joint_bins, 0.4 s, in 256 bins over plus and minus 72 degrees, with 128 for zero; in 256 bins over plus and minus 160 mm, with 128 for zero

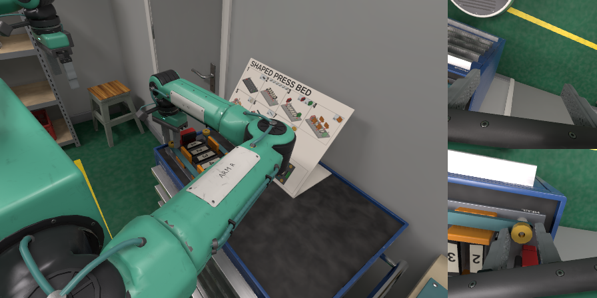R joints 86 -5 -90 85 -94 90 -99, 488 178 57, -1 -1 -100, -15 99 -1, 34. L joints 26 106 6 137 125 -100 48, 297 380 275, 0 0 -100, 0 100 0, 110. Torso joints 697. Base. Camera 108 -388 593, 58 50 -64, 69 -73 5

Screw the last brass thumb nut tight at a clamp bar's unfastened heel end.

129 128 127 128 129 126 63 47 128 128 128 128 128 128 128 255 128 128 128 128
